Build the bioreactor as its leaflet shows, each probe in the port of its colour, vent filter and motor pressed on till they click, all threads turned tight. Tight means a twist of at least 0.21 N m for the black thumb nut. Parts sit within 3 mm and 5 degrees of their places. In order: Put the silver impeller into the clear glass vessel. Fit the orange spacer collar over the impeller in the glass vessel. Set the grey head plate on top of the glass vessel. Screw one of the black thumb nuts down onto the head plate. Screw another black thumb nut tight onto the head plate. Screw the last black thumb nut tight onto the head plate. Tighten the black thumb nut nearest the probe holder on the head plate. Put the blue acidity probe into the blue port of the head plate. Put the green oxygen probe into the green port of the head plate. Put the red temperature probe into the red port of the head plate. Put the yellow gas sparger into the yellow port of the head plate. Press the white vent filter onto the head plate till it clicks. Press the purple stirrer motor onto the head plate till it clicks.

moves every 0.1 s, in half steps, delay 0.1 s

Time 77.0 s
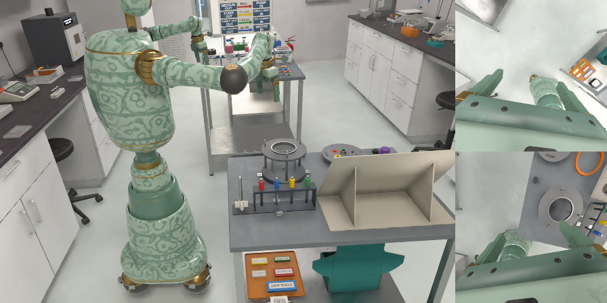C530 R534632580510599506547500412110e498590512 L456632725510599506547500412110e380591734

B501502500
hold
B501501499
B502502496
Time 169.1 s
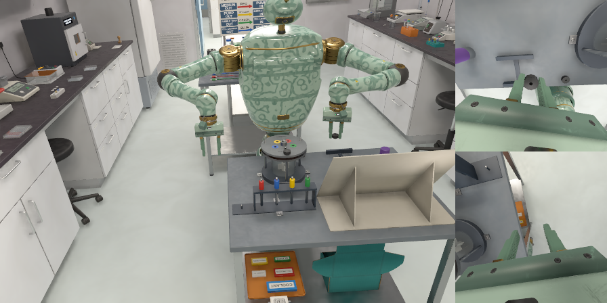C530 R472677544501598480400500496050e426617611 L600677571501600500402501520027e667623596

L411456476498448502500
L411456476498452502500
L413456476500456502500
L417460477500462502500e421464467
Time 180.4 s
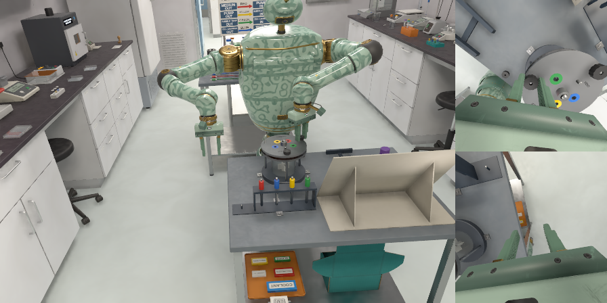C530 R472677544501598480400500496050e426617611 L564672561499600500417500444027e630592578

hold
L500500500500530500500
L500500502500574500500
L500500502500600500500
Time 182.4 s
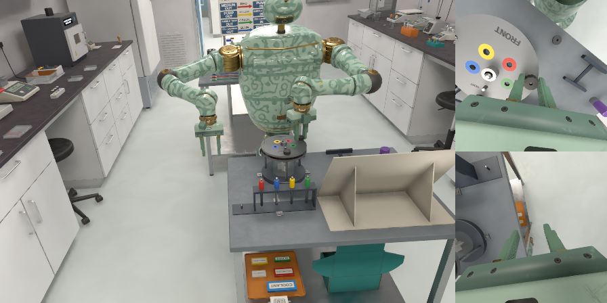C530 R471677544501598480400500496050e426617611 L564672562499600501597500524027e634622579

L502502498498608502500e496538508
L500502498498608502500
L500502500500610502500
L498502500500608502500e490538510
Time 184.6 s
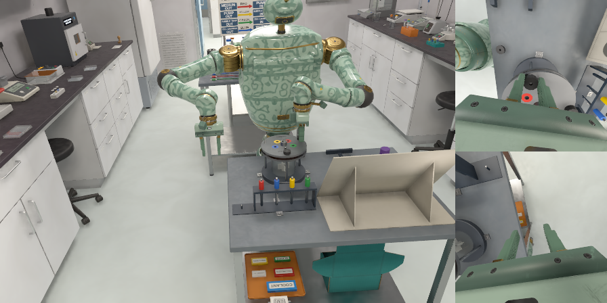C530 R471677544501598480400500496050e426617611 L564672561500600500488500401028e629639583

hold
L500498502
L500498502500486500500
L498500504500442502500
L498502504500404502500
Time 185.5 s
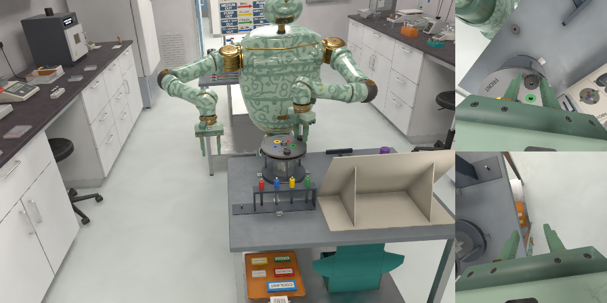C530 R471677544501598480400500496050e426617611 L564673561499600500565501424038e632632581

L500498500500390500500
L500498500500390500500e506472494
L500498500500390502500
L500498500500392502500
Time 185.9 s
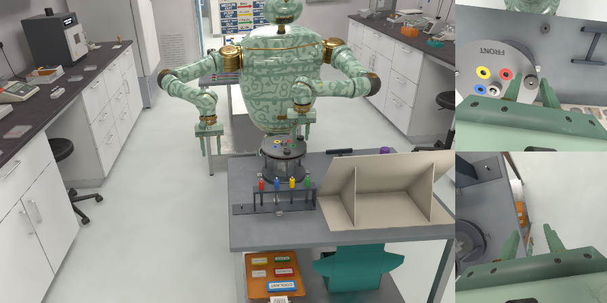C530 R471677544501598480400500496050e426617611 L564673561499600501600501499038e634625579

L500500500500392500500
L500500500500390500500
L500498500500390500500
L502498502500390500500
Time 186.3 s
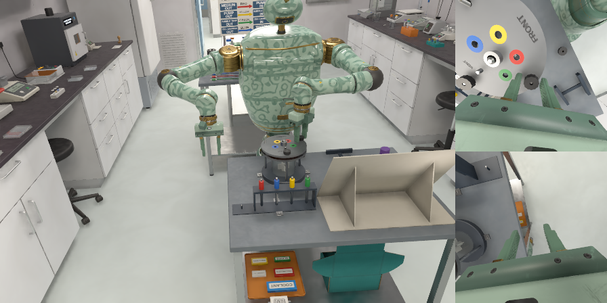C530 R471677544501598480400500496050e426617611 L564673561499600500568501574038e634617578

L500498502500390500500e498472498
L500498500500390500500
L500498500502390502500
L500498500500390502500
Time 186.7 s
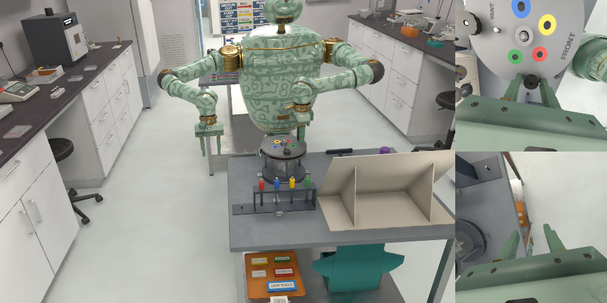C530 R471677544501598480400500496050e426617611 L564673561500600499490501599038e634610577

L502498500500390500500
L500498502500390500500
L500498500500392502500
L500498500500392502500
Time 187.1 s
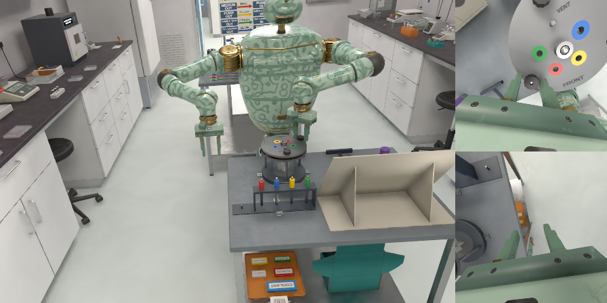C530 R471677544501598480400500496050e426617611 L564673561500600500418500558038e633602577

L502498500500390502500
L500498500500390500500
L500500502502390500500
L500500502500404502500
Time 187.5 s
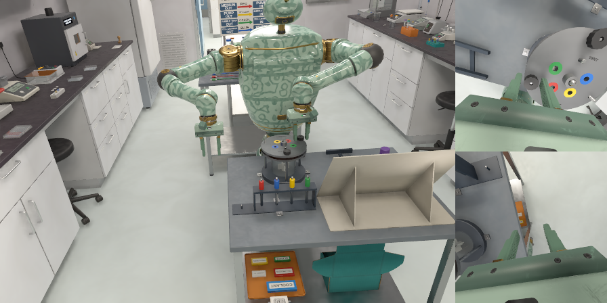C530 R472677544501598480400500496050e426617611 L564673561500600500403500478038e630595577

L500498500500446502500
hold
hold
L502500502500502500462
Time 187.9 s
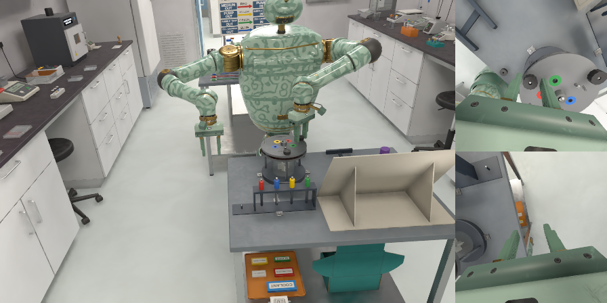C530 R471677544501598480400500496050e426617611 L564673561499600500422500437038e629591578

hold
hold
hold
hold
L498498500500534500500
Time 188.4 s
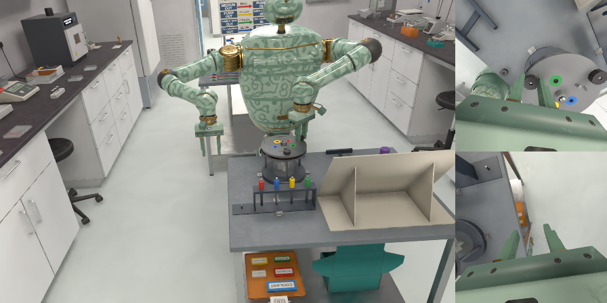C530 R471677544501598480400500496050e426617611 L564673561499600500422500438027e629591578

L498498500500582500500
L500500502498606500500
L500500502498614500500
L500500502500614498500e510544496
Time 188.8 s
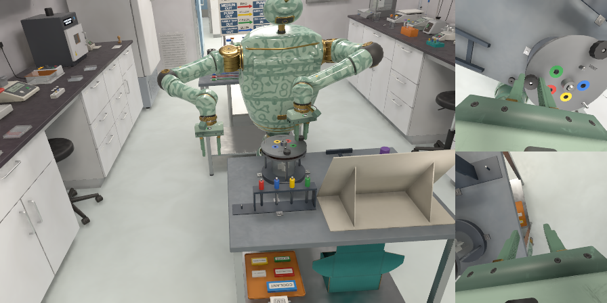C530 R471677544501598480400500496050e426617611 L564673561499600500401499484027e631595577

L500500502500614498500
L500500502500614500500
L502500502500612500500
L502500502498612500500
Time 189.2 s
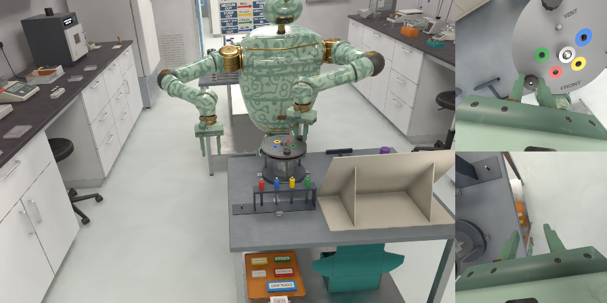C530 R471677544501598480400500496050e426617611 L564673561499600500424499566027e633604577

L502500502498614500500
L502500502498614498500
L502500502498614498500
L502500500498612500500e502538504
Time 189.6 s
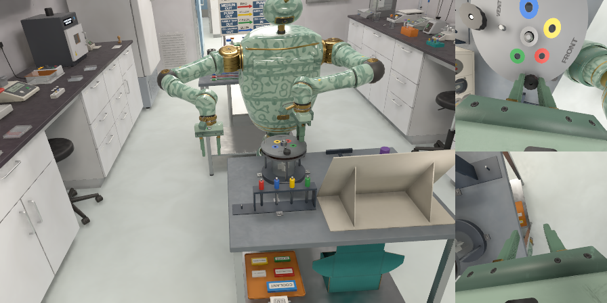C530 R471677544501598480400500496050e426617611 L563673561499600501502500600027e634611577

L502500500498612500500
L502500500498614500500
L502500500498614500500
L502500500498614500500e498538506
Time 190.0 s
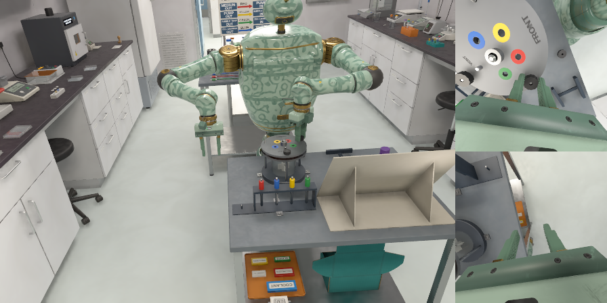C530 R471677544501598480400500496050e426617611 L564673562499600501577500563027e634619578

L502500500498614500500
L500500500500614502500
L500500500500614502500
L500502500500612502500e492538510
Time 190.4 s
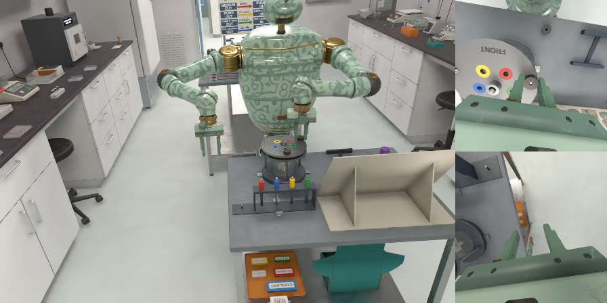C530 R471677544501598480400500496050e426617611 L564673562500600501598501481027e633626579

L498502500500612502500
L498502502500614502500
L498502502500614502500e488540512
L498502502502614502500
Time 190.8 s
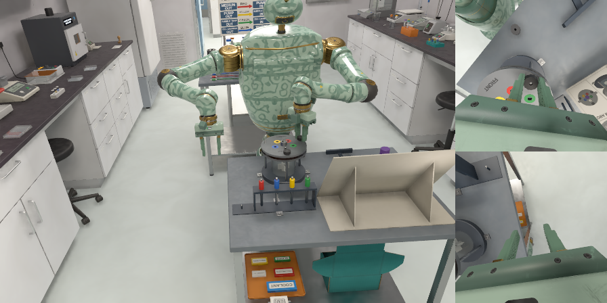C530 R472677544501598480400500496050e426617611 L564673561500600500549500413027e632633581

L496502504502612502500
L496502504502580502500
hold
L496502506502506500500
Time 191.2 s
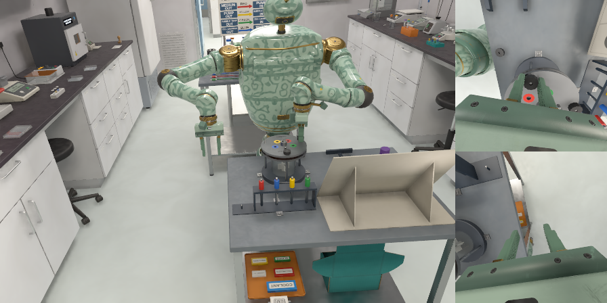C530 R472677544501598480400500496050e426617611 L564673561500600500475500403027e629640583

hold
L500500500500500500500
hold
hold
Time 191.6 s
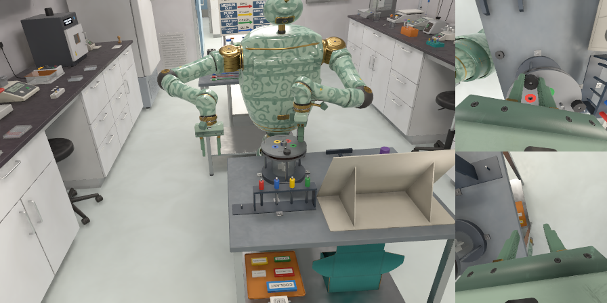C530 R472677544501598480400500496050e426617611 L564673561500600500472500404027e629640583

hold
hold
L500500500500500500500
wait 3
L500500500500500500511
hold
hold
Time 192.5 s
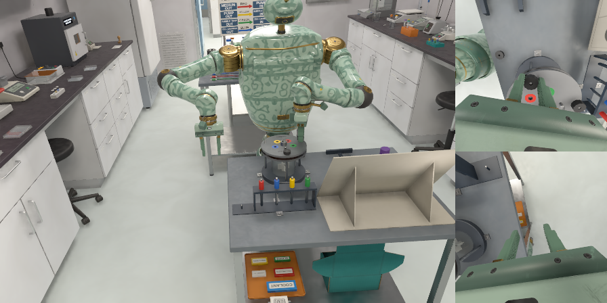C530 R471677544501598480400500496050e426617611 L564673561500600499472499404035e629640583

hold
L500498504502482500500
L498500504502438502500
L498500504500404500500
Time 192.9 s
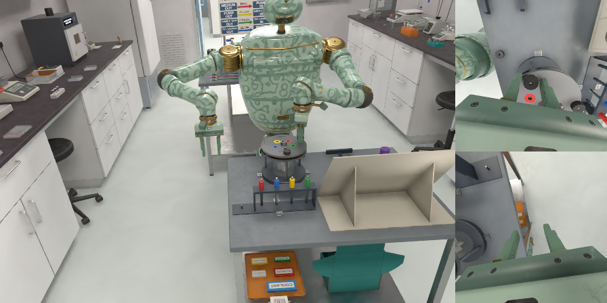C530 R471677544501598480400500496050e426617611 L564673561500600500477500403038e629639583

L500500504500392500500e510470490
L500498502500390500500
L500498500500390500500
L500498500500390500500
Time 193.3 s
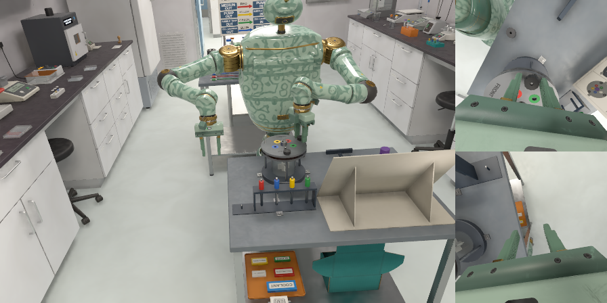C530 R471677544501598480400500496050e426617611 L564673562499600501553501415038e632633581

L500498500500390500500e508472494
L500498500500390500500
L500500500500390500500
L500500500500390500500
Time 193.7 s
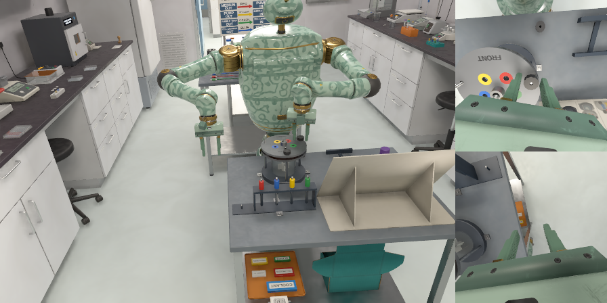C530 R471677544501598480400500496050e426617611 L564673561499600501599501484038e634625579

L500498502500390500500
L502498502500390500500
L502498500500390500500e502474496
L500498500500392500500
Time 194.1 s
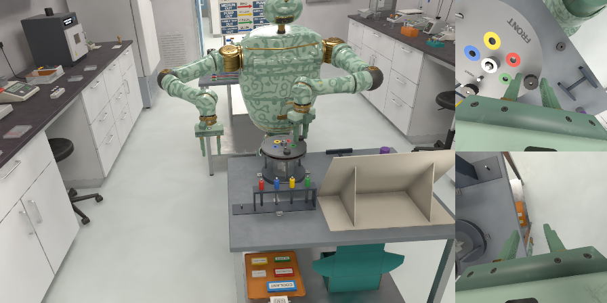C530 R471677544501598480400500496050e426617611 L564673562499600500578501563038e634618578

L500498500500392500500
L500498500500390500500
L500498500500390502500
L500498500500390502500
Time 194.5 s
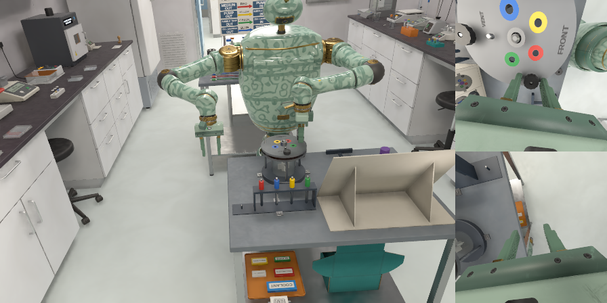C530 R471677544501598480400500496050e426617611 L564673561499600500505500600038e634611577

L502498500500390500500
L500498500500390500500
L500498502500390502500
L500498502500390502500
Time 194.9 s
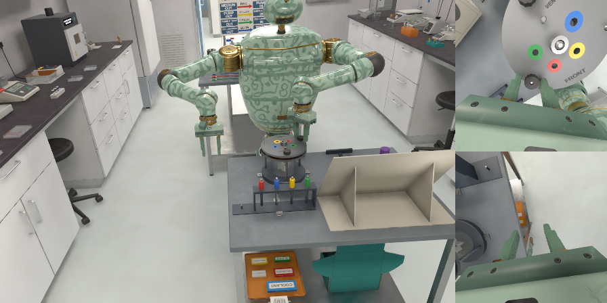C530 R471677544501598480400500496050e426617611 L564673561500600499428500569038e633603577

L502500500502390500500
L500500500502392500500
L500498500500392502500
L502498502500408502500
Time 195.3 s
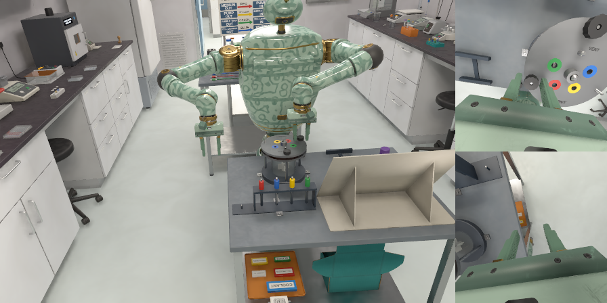C530 R471677544501598480400500496050e426617611 L564673561500600500400500493038e630595577

L502498502500450500500
hold
hold
L500500500500502500462
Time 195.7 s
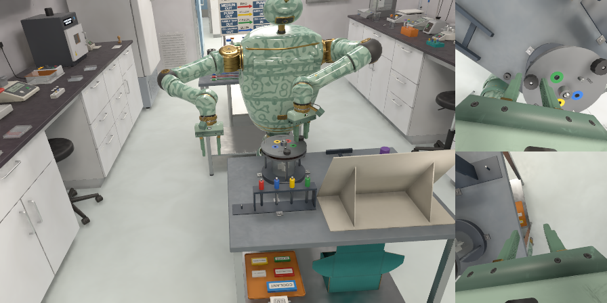C530 R471677544501598480400500496050e426617611 L564673561500600500413500451038e629591578

hold
hold
hold
L500498502500502500500
L500498502500538500500
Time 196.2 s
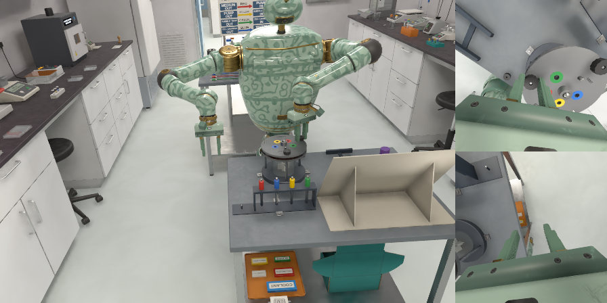C530 R471677544501598480400500496050e426617611 L564673561500600500412500452027e629591578

L500500502500582500500
L500500502500604500500e516542497
L500500502500610500500
L500500502500610500500
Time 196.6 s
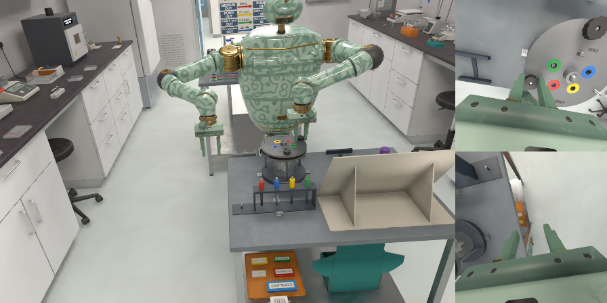C530 R471677544501598480400500496050e426617611 L564673561499600500401499512027e631597577

L502500502500610500500
L502500502500610498500
L502500502500610498500
L502500502500610498500
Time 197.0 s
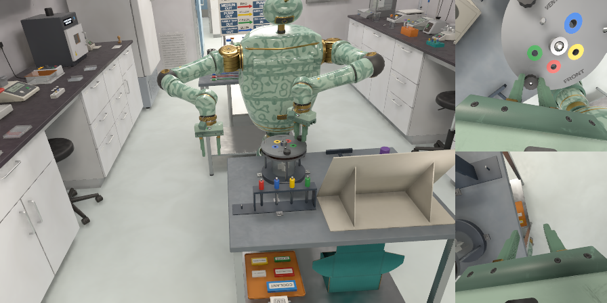C530 R471677544501598480400500496050e426617611 L563673561499600500443499582027e633604577

L504500502500610500500
L504500502500610500500
L504500502498610500500e504538502
L504500500498610500500
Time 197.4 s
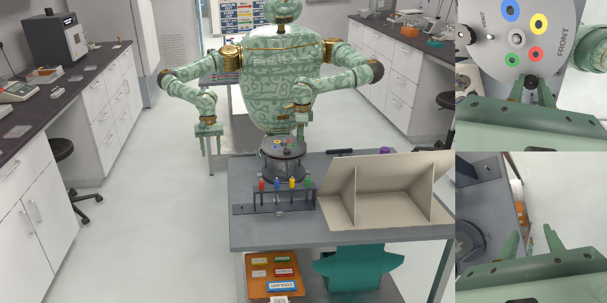C530 R471677544501598480400500496050e426617611 L563673562499600501524500597027e634611577

L504500500498610500500
L502500500498610500500
L502500500498610500500e498536506
L502500500498610500500
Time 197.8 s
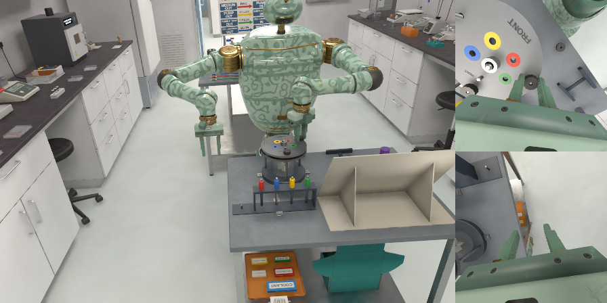C530 R471677544501598480400500496050e426617611 L564673562499600501589500546027e634619578

L502500500500610500500
L500502500500610500500
L500502500500610500500e494538508
L500502500500610500500
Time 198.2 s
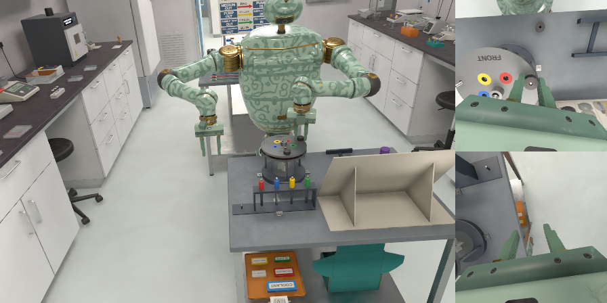C530 R472677544501598480400500496050e426617611 L564673562500600501593500464027e633626579

L498502500500610502500
L498502502500610502500
L498502502500610502500e488538512
L498502504500610500500
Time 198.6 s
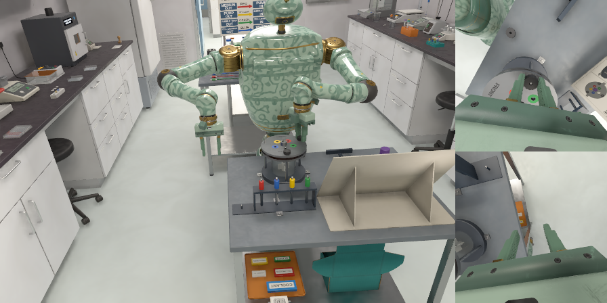C530 R472677544501598480400500496050e426617611 L564673561500600500535500406027e632633581

L496502504502608500500
L496502504502572502500
L496502506502528502500
hold
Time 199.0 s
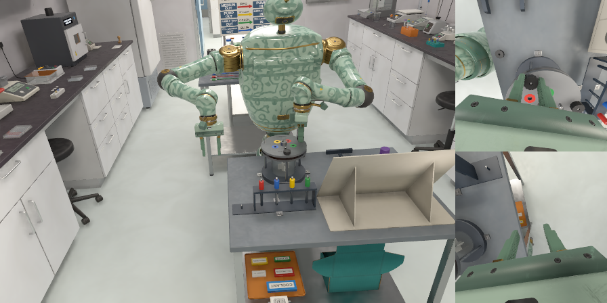C530 R472677544501598480400500496050e426617611 L564673561500600500473500404027e630639583

hold
L500498502500500500500
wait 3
L500498502500498500511
hold
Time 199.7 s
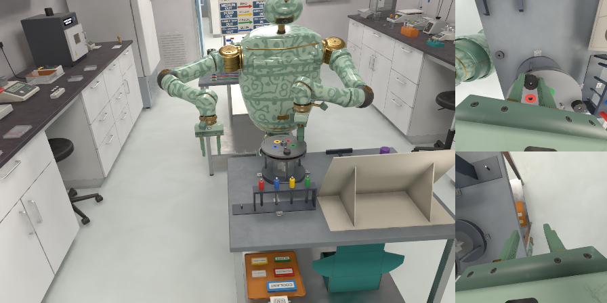C530 R471677544501598480400500496050e426617611 L564673561500600500472500404027e630639583

L500498502500500500500
L500500500
L500500500500490500500
L498500504502446500500
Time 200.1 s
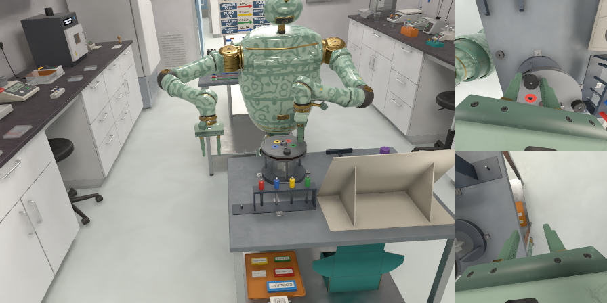C530 R471677544501598480400500496050e426617611 L564673561500600500472500404038e630639583

L498502506500406500500
L498500502500390500500e510472490
L498498500500386500500
L500498500500386500500
